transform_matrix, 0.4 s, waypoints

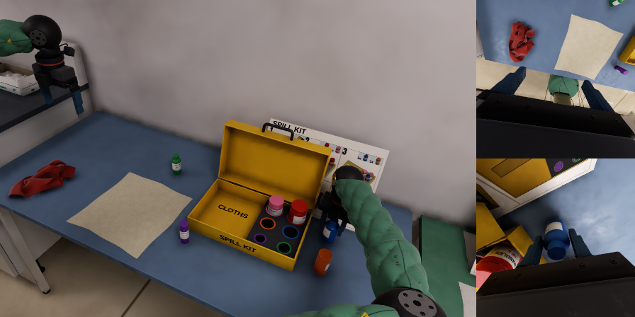R 875 -546 817, 0 0 -100, -18 -98 0, 51. L 678 295 1137, 0 0 -100, 0 -100 0, 110. Base. Camera 84 -507 1634, 74 29 -61, 40 -91 6
right matrix: 0.983 -0.183 -0.003 0.875 -0.183 -0.983 -0.004 -0.546 -0.002 0.004 -1.000 0.817; gripper: 0.051
left matrix: 1.000 0.001 -0.002 0.678 0.001 -1.000 0.002 0.295 -0.002 -0.002 -1.000 1.137; gripper: 0.110
base: 0.000 0.000 0.000

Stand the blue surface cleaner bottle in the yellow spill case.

right matrix: 0.983 -0.184 0.007 0.875 -0.184 -0.983 0.000 -0.546 0.007 -0.001 -1.000 0.832; gripper: 0.035
left matrix: 1.000 0.001 -0.001 0.679 0.001 -1.000 0.001 0.295 -0.001 -0.001 -1.000 1.136
base: 0.000 0.001 0.000
